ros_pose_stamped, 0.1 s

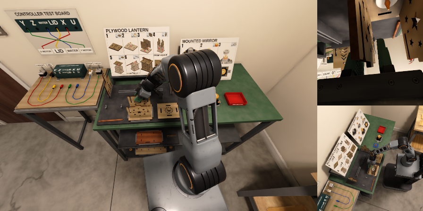R 502 178 123, 8 58 -81, -99 14 0, 26. Camera 12 152 679, 59 -12 -80, -20 -98 0
pose: {position: {x: 0.5015, y: 0.1781, z: 0.1227}, orientation: {x: -0.626, y: 0.717, z: 0.201, w: 0.233}}
gripper: {position: 0.0257}

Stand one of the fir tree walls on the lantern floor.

pose: {position: {x: 0.5015, y: 0.1781, z: 0.1257}, orientation: {x: -0.626, y: 0.717, z: 0.200, w: 0.232}}
